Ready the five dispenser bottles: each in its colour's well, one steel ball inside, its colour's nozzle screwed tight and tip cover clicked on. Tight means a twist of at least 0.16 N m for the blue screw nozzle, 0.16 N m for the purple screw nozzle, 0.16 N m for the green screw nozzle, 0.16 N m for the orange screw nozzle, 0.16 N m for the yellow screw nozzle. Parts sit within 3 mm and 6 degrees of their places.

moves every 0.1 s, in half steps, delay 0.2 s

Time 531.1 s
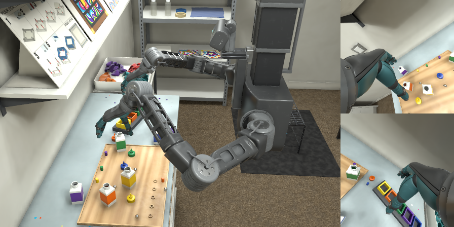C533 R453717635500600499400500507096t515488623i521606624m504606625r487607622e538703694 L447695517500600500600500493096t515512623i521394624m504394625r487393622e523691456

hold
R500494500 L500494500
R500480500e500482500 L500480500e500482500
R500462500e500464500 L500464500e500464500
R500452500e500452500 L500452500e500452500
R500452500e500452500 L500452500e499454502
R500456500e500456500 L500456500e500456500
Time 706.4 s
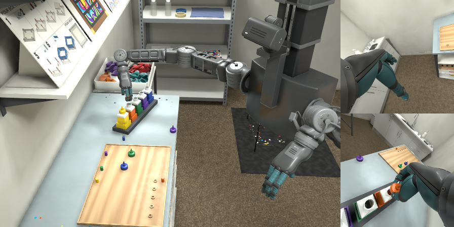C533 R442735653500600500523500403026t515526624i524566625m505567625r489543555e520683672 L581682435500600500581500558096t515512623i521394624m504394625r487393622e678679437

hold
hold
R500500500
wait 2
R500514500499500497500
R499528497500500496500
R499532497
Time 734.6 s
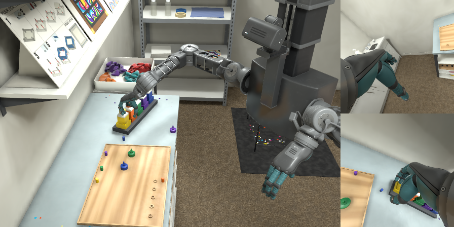C533 R447735610500600499409500540050t515515624i524579625m506579626r490541566e525682676 L581682435500600500581500558096t515512623i521394624m504394625r487393622e679679437

R505530452500462500500
R505530448499462502500
R504528450499462502500
R504528450500464500500
R504530450500464500500
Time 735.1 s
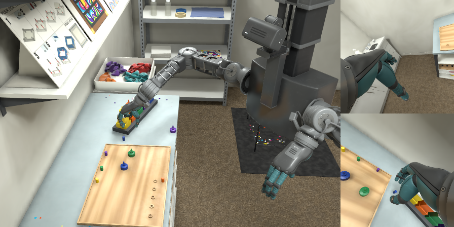C533 R449743597500600499400500507050t515515624i524579625m506579626r490541566e523686674 L581682435500600500581500558096t515512623i521394624m504394625r487393622e679679437

R504530450500462500500
R505532452500462500500
R505536452500464500500
R503540462500474500500
R502538475500482500500
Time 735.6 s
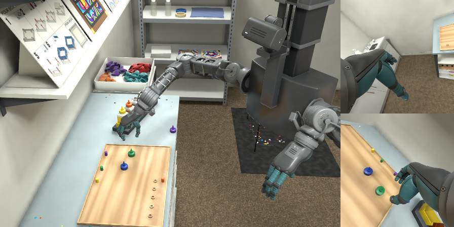C533 R450751585500600500404500474050t515515624i524579625m506579626r490541566e520692670 L581682435500600500581500558096t515512623i521394624m504394625r487393622e679679437

R501524487
R502512496500496500500
hold
hold
hold
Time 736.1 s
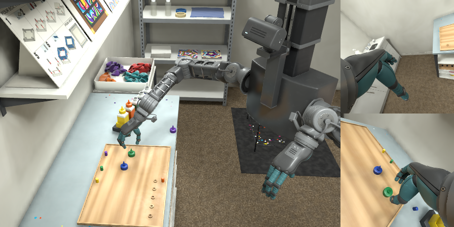C533 R451758580500600500407500462050t515515624i524579625m506579626r490541566e519697668 L581682435500600500581500558096t515512623i521394624m504394625r487393622e679679437

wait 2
R500516496
R501532492
R503544493
R502542496e497512492
R499540497e497510492
R498534499t500506500i500494500m500494499
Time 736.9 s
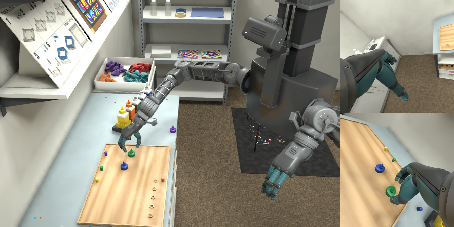C533 R451763579501600500407501462050t515515624i524579625m506579626r490541566e519699667 L581682435500600500581500558096t515512623i521394624m504394625r487393622e679679437

R500522500t500512501i500488501m500488500
R502510501t500512500i500489500m500488500
R500502500t500511500i500488500m500488500
Rt500501500i500494500m500499500
Rt501507498i499497499m500497498r500500499
